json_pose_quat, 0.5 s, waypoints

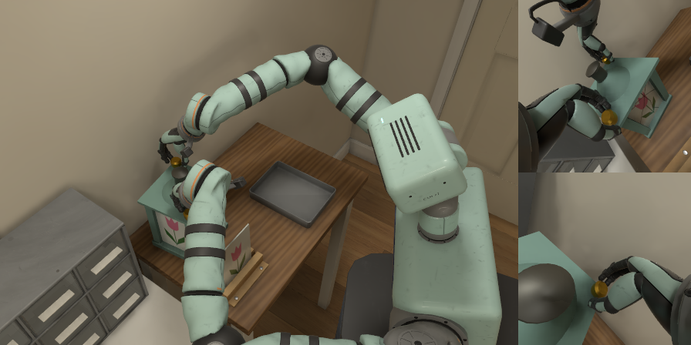R 662 -179 195, -1 2 -100, 96 -29 -2, 33, tips 13 17 105, 20 63 105, 5 62 105. L 575 -32 197, 0 1 -100, -84 54 1, 34, tips 14 -16 105, 20 -62 105, 6 -64 105. Base. Camera 282 552 990, 16 -67 -72, -97 -23 0
{"right": {"position": [0.662, -0.179, 0.195], "rotation": [0.010, -0.805, -0.594, 0.000], "gripper": 0.033, "thumb": [0.013, 0.017, 0.105], "index": [0.020, 0.063, 0.105], "middle": [0.005, 0.062, 0.105]}, "left": {"position": [0.575, -0.032, 0.197], "rotation": [0.002, -0.480, 0.878, 0.006], "gripper": 0.034, "thumb": [0.014, -0.016, 0.105], "index": [0.020, -0.062, 0.105], "middle": [0.006, -0.064, 0.105]}, "base": [0.000, 0.000, 0.000]}

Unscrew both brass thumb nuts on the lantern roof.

{"right": {"position": [0.663, -0.179, 0.196], "rotation": [0.003, -0.996, -0.094, 0.003], "gripper": 0.034, "thumb": [0.013, 0.016, 0.105], "index": [0.020, 0.062, 0.105], "middle": [0.005, 0.063, 0.105]}, "left": {"position": [0.576, -0.031, 0.197], "rotation": [-0.001, 0.042, 0.999, 0.002], "thumb": [0.013, -0.016, 0.105], "index": [0.021, -0.062, 0.105], "middle": [0.005, -0.063, 0.105]}}
